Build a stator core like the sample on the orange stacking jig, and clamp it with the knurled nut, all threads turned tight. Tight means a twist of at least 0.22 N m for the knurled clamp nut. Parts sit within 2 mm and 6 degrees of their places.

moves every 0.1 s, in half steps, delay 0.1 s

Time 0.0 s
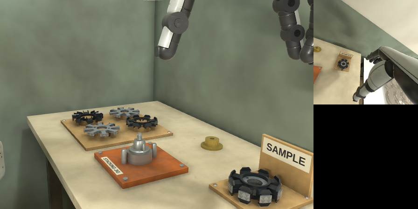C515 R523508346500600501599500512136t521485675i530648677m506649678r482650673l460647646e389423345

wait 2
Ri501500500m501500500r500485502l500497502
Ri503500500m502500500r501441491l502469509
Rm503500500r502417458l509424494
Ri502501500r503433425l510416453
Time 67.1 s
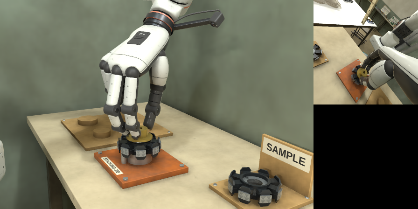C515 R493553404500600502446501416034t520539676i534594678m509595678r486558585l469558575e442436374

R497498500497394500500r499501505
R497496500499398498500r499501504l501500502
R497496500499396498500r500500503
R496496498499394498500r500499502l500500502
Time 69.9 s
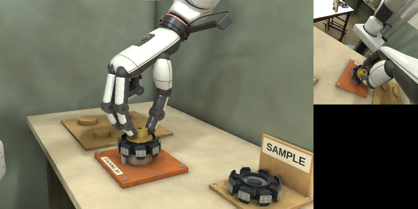C515 R493553404500600499402500479024t520543676i534588678m509588678r486560580l469559572e448437369

R500498497503536500500t501499500i500502500m500502500r500499500
R499496498t501499499i500503500m500502499
R499496498t500498500i500503500m500502500
Rt500497500i500503500m500503500
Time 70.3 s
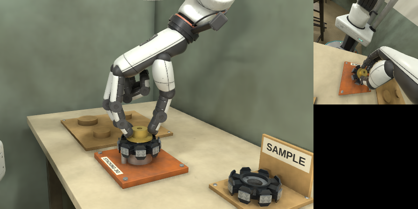C515 R493553404500600499400500495029t521541676i534592678m509591677r486559581l468559573e448437367

Rt500498500m500503500r500499503l501499502
Rt501499500i500502500l501497504
R499498498502476499500t501499500r500499508l502496505
R499496498502434499500i499501500m500501500r500499505l501497505
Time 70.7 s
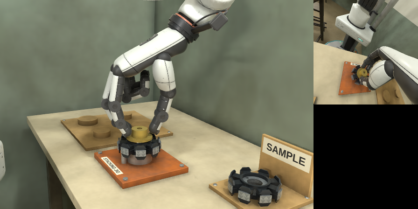C515 R493553404500600500401500487033t521539676i534594678m509594677r486557585l469556577e448437368

R497496500500406500500t500499501l501498504
R497496500498396501500r500500503l500500502
R497498500497396500500l501500502
R497498500499394498500r500500503l501500502
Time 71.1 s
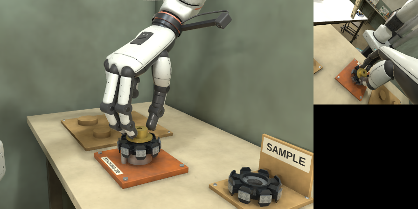C515 R493553404499600501429500429035t521538677i533595678m509595677r486557590l470554581e445437373

R499498498498396497500r500500503l500500502
R499498498496394498500l500501502
R497498500497396500500r499500502
R497498500499396498500l500501501
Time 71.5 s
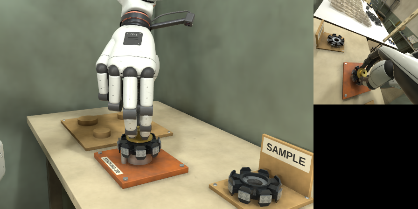C515 R493553404499600501502501400035t521538677i533595678m509595677r486557593l470555584e433431373

R499498498500396497500
R496496498500396497500
R496496498499396498500
R496498498500394497500
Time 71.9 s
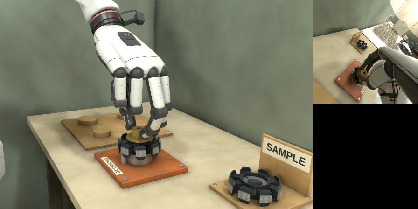C515 R493553404499600500572501431035t521538677i533595678m509595677r486557594l469555584e418425360

R498500497502406499500t500505500i500496500m500496500
R495500496502426499500
R496500498502454499500t500505500i500496500m500496500
R499502498502482499500t500501499i500501500m500501500
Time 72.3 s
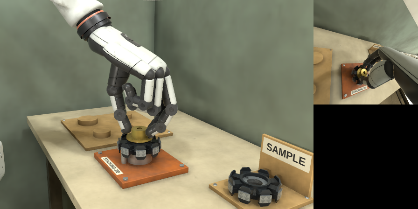C515 R492553404499600499599501487028t521542677i533591678m509591677r486557594l469555584e407422345

R502502499502516499500t501511497i499495499m500496499r500500498l501500498
R502500499502558499500t502522493i499490497m499491496r500500496l501501496
R503498500500586497500t503530490i498486496m499487495r500500496
R503498500499598498500m499490496r500500496l501501496
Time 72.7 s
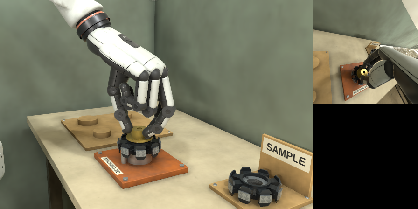C515 R492553404500600501593501464023t520545676i534589677m509588676r486557591l470556581e408422347

R503498500498600501500t505529490i498488496m500490496r500500496l501501497
R503498500500598503500t505528491r500501496l501501497
R503498498500600503500t506526492i498489497m500491497r500501496l500501497
R503498498498598501500t506524492i498490497m500491497r500501496l500501497
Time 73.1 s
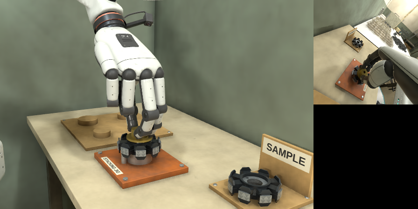C515 R492553404500600501544501410022t519545676i533589677m509588676r486557586l470557577e421426364

R503498498498600501500t505522493i499491497m500493497r500501496l500501497
R503498498501598502500t505520494i499492497m500494497r500501496l500501497
R502498496501598502500t505518495i499492498m500494498r500501497
R502498496501600502500i498493498r499502498
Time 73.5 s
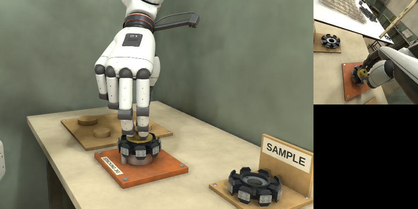C515 R493553404500600500461500408022t520545676i534589677m509588677r486559581l469559573e438434375

R502498496501596502500
R501500494501598502500t505517495m499494498r499502499
R499500496503598500500t503509498i499496499m500497499r500501500
R499498496503598500500t500501500i500499500m501500500r500499500
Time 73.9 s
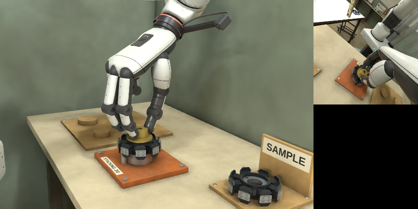C515 R493553404500600499413500451023t521545676i533589678m509589677r485560580l469559573e446437374

R499498496503578500500t500499500i500501500m501501500
R499498496503542500500t500499500i500502500m500502500
R498496497503492500500t500498500i500502500m500502500
R497494500503440500500t500498500i500503500m500502500
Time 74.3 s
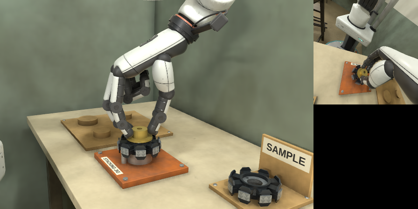C515 R493553404500600500401499489028t520542676i534592678m509591677r486559580l469559573e448437368

R498496501502406499500t500497500m500503500
R498498501500396500500m500501500
R497498500497394500500t501498500m500501500r500499505l501498503
R499498498497396500500l501496505
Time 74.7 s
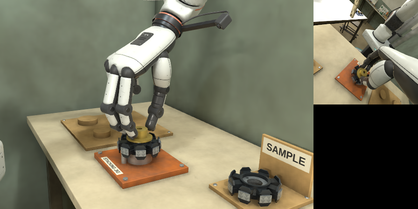C515 R493553404499600501435500424033t520539676i534594678m510593677r486559581l469558573e443436374

R499496498499394498500t501499500i500501500r501499504l500498507
R497498500499394498500m499501500r501499508l500499504
R497498500498396497500m499501501r500499506
R497498500499394498500r499500506l501500502
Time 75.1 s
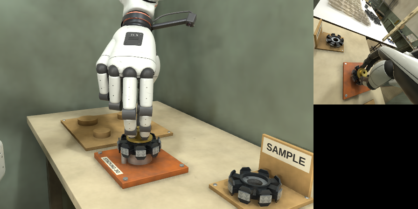C515 R493553404499600501500501400035t521539676i534595678m509594677r487557589l469556580e433432373

R497496500499396498500l501500502
R496496498499396498500r500500502l501500502
R498498497500398497500r500500501l500500503
R498498497502394499500
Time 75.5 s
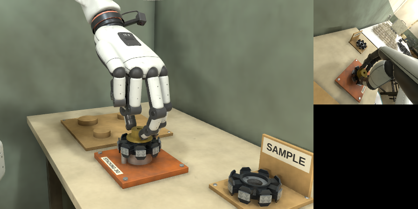C515 R493553404499600500578501437035t521539676i534595678m509595678r486557593l470556583e416423356

R496498498502406499500t500504500i500496500m500494500
R496500498502426499500l501500501
R498502497502452499500t500504500i500495500m500495499
R498502497502478496500t501503499i500499500
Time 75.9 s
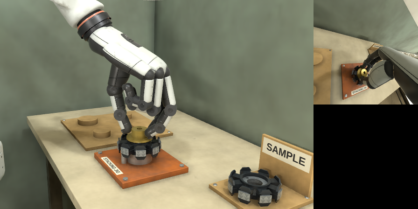C515 R493553404499600499599501490027t521542677i534591678m508590678r486557594l470556585e406422344

R499500498503514498500t501514496i499495498m500494497r500500497l500500497
R500498500502556499500t502525492i498489496m500489495r500500496
R503498500500584500500t503528491i498487496m500486495r500500496l501501496
R503498500500594500500t504528491i498487496r500500496l501501496
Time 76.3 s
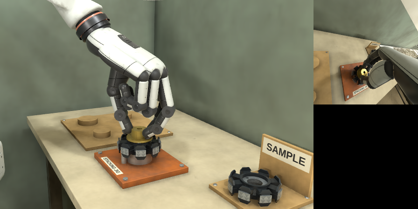C515 R492553404500600501590500457023t520544676i533589677m509588677r486557590l470556581e411422351

R503498500498600501500m499487495r500500496
R503498500498600501500t504527491i498489497m499488495r500501496l501501497
R503498500500598503500t504524492i498490497m499489496r500501496l500501497
R502498499501596502500t504522493i499491497m500490496r500501496l500501497
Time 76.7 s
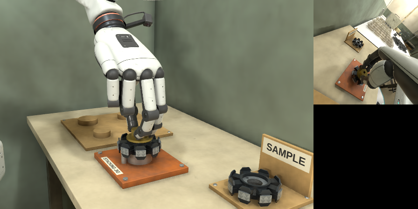C515 R492553404500600500537500407022t520544676i533589677m508587677r486558585l470558577e424427367

R502498499501600502500t504521494m500491496r500501496l500501497
R502498499500598503500t504519494i499492497l500501497
R503498498500598503500i498492498m500492497r499502498
R503498498501596502500t503518495r499502498
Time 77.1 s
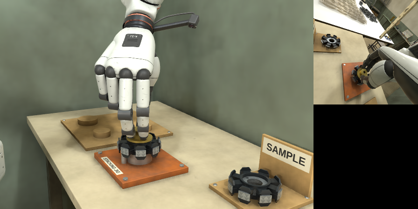C515 R493554404500600499464500407023t521544676i534589677m508588677r486559581l469559573e438434375

R500498497503600500500
R500498497503598500500
R500498497503596500500t502511497i499495498m500495498
R500498497503596500500t500502500i500499500m500499500
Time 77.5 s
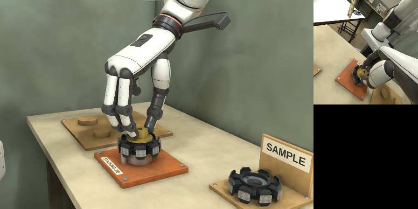C515 R493554404500600499410500457023t521544676i534589678m509588678r486560580l469559573e447438372

R500498497503584500500t500499500i500501500m500501500
R499496496503546500500t500499500i500502500m500501500
Rt501498500i500502500m500502500
Rt501498500i500503500m500502500
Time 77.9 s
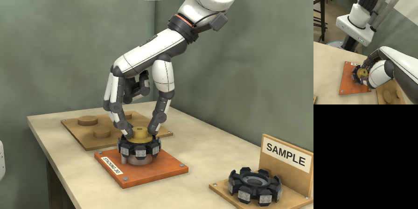C515 R493553404500600499400500494028t520542676i534591678m509590678r486560580l469559573e448437367

R499498498503500500500t500497500m500503500
Rt500498500m500503500r500499502l501498503
Rt500498500i500501500m500503500r500499505l500499505
R499498498500484500500r501499505l501496506
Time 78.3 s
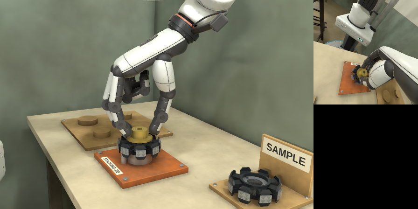C515 R493553404500600500400500494033t521539676i534594678m509594678r486559582l469558574e448437367

R499496498500442500500r500498509l501498507
R497496500500408500500t501499500l501499506
R496498501499396498500r499499506l500501504
R497498500499398498500r500500503l500500502
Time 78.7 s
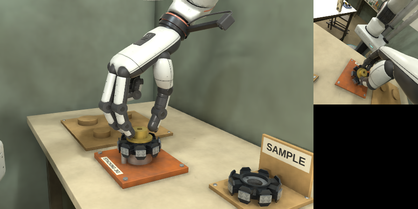C515 R493553404500600501420501440035t521538676i534594678m509595678r486557592l469556583e445437373

R497498500497394500500
R500498500497396500500l501500501
R498498501499394498500
R497498500499394498500
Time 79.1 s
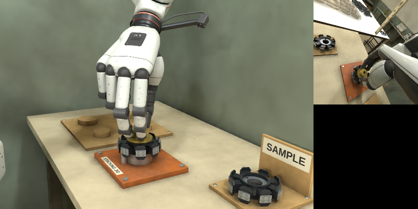C515 R493553404499600501487501401035t521538676i534594678m509595678r486557593l470556585e434432373

R496496498498394497500
R498496497498396497500
R497498500499398498500
R497498500502398499500
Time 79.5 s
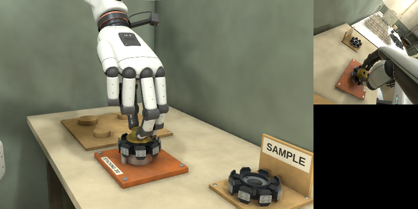C515 R493553404499600500563500422035t521538676i534594678m509595678r486557594l470556585e419425362

R498498497502396499500
R496498495502404499500t500503500i500496500m500495500
R496500498502426499500t500504500
R496502498502448496500i500496500m500495500
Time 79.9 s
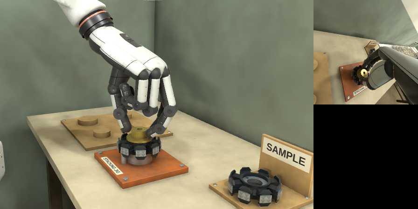C515 R493553404498600499597501475031t522540676i534592678m509592678r486557594l470556585e410422348

R498500497502476496500t500503500i500497500m500497500
R499498498502508499500t500503500
R500498500500550500500t500501500i500499500m500498499
R500500500500582500500t501512497i499494498m500493497r500501497l500500497
